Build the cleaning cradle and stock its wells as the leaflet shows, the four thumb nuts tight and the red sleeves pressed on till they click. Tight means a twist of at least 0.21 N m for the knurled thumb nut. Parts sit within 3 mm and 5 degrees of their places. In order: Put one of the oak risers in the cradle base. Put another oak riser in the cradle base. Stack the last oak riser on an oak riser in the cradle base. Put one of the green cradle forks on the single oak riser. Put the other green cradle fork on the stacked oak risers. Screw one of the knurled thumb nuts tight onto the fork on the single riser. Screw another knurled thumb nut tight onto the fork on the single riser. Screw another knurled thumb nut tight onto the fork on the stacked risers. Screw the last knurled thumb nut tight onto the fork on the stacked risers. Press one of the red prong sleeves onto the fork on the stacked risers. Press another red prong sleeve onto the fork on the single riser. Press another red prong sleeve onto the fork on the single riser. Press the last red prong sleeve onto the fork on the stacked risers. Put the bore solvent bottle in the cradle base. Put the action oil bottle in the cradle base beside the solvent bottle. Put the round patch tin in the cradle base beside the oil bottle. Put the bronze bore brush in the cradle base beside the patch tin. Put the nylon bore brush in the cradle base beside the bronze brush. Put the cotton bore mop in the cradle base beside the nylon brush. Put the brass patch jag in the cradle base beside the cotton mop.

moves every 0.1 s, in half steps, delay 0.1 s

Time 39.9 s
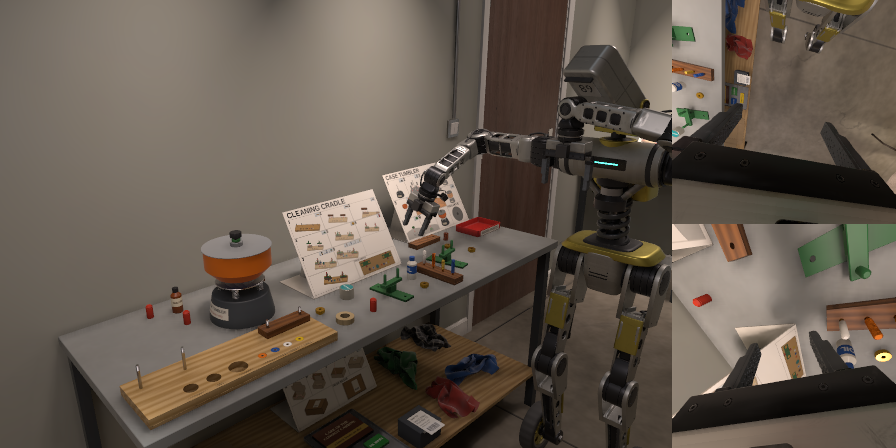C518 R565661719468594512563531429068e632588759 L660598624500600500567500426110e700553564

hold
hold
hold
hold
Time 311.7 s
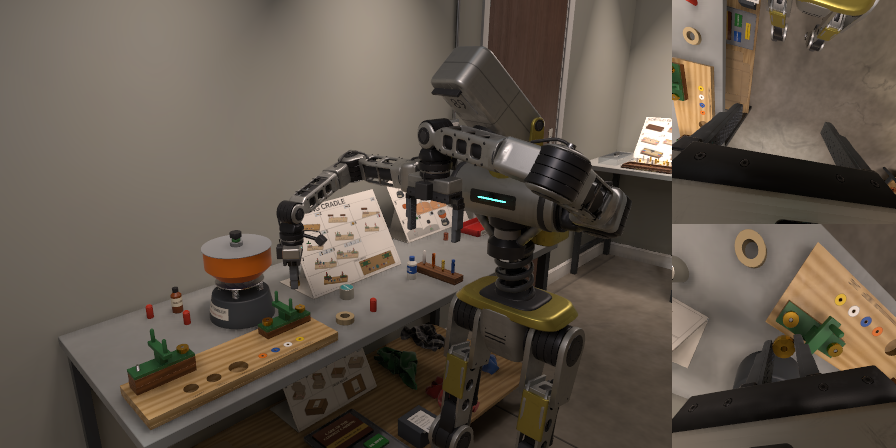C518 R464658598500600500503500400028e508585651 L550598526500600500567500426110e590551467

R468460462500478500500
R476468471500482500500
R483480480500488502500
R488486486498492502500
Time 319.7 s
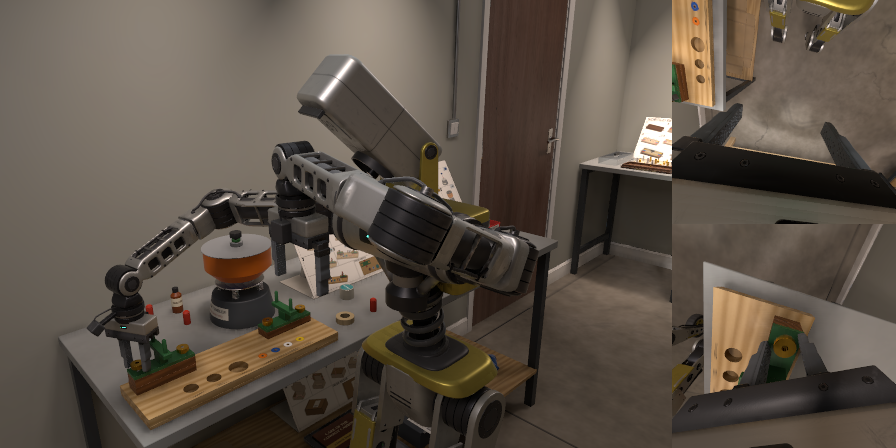C518 R380672517500600500405500531039e425592567 L482598466500600500567500425110e522552406

R500500500500440500500
R500500500500414500500
R500500500500398500500
R500498500500392500500e500496500
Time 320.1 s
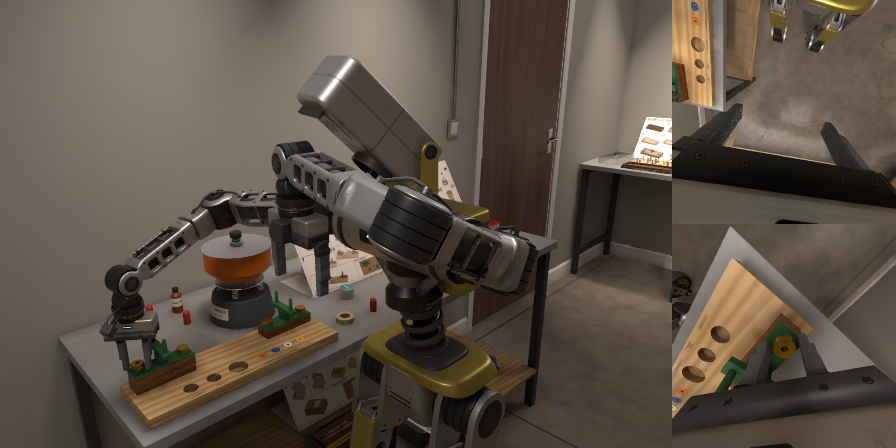C518 R380672517500600500402500481039e425592568 L482598466500600500567500425110e522552406

R500498500500390500500
R500500500500390500500
R500502500500390500500
R500500500500390500500
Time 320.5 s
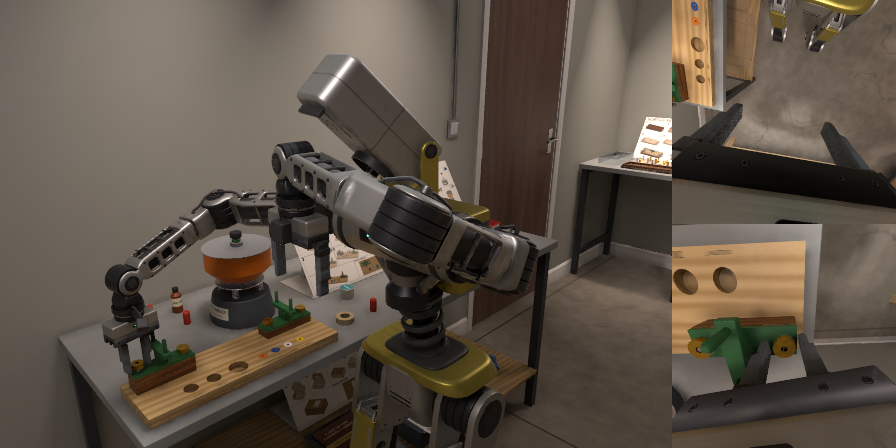C518 R380671517500600500448500415039e425592568 L482598466500600500567500425110e522552406

R500500500500390500500e498494498
R500498500500388500500
R500498500500388500500
R500500502500390500500
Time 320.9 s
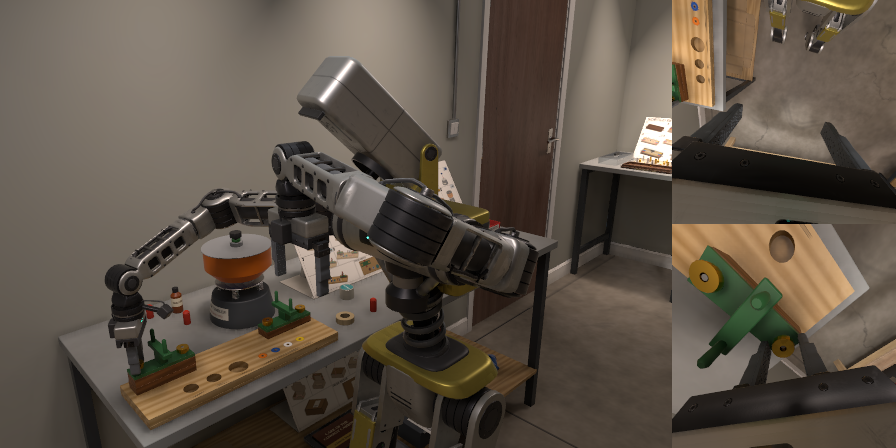C518 R380671516500600499529500404039e425592568 L482598466500600500567500425110e522553406

R500500500500390500500
R500500500500390500500
R500500500500390500500e497494496
R500500500500390500500
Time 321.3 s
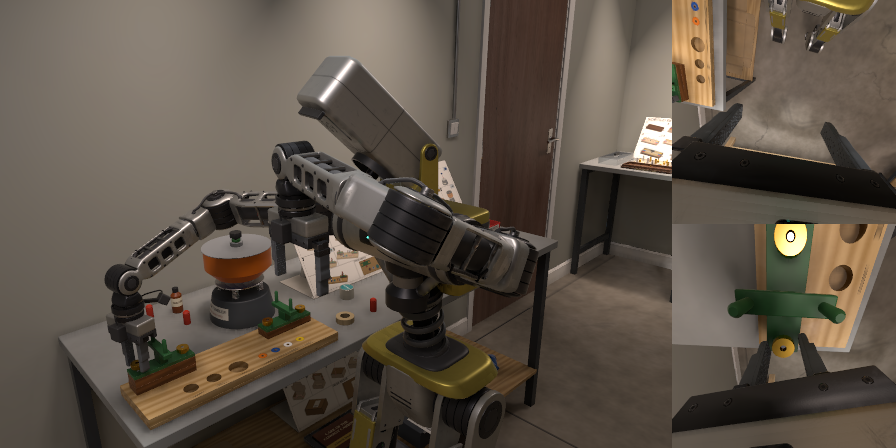C518 R380671517500600499590500457039e425592568 L482598466500600500567500425110e522552406

R500500500500390502500
R500500500500390502500
R500500500500390500500
R500500500500390500500
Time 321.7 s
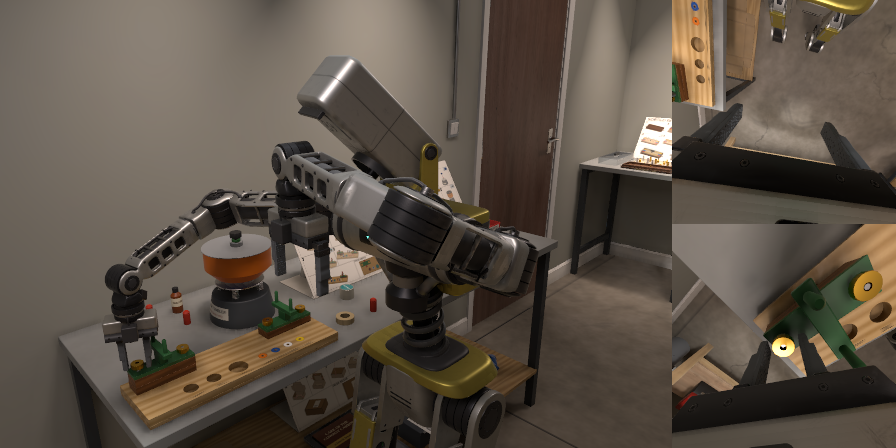C518 R380671517500600500593500537039e425592568 L482598466500600500567500425110e522552406

R500500500500392500500e497494496
R500500500500406500500
R500498498500426500500
R500500500500456500500
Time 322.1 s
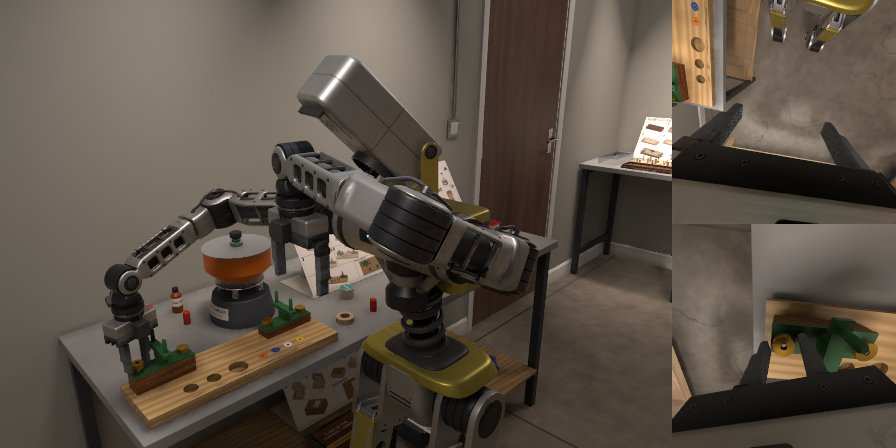C518 R380671517500600500543500590039e425591568 L482598466500600500567500425110e522552406

hold
hold
hold
R500500500500500500461
hold
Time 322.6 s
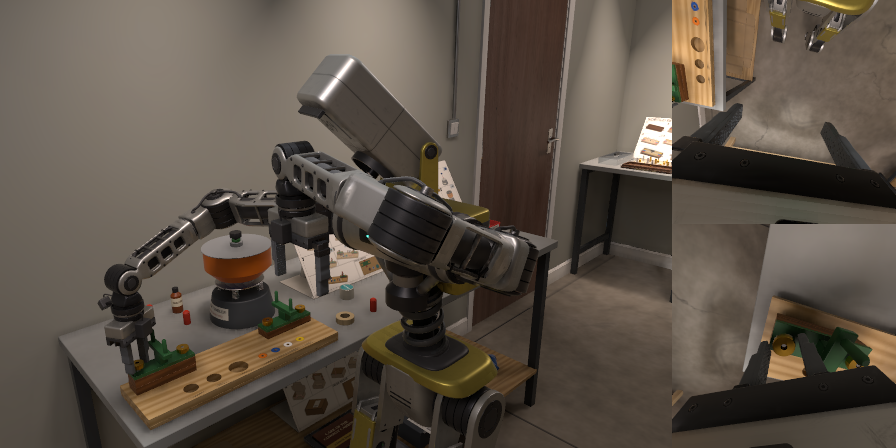C518 R380671517500600500531500595039e425592568 L482598466500600500567500425110e522552406

hold
R500500500
R500500500500518500500
R500500500500546500500
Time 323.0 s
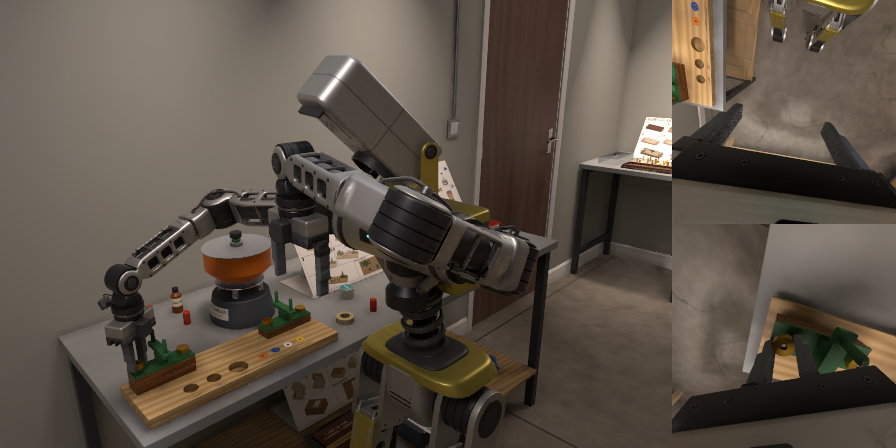C518 R380671517500600500531500595027e425592568 L482598466500600500567500425110e522552406

R500500500500574500500
R500500500500596500500
R500500500500606500500
R500500502500610500500e498494498
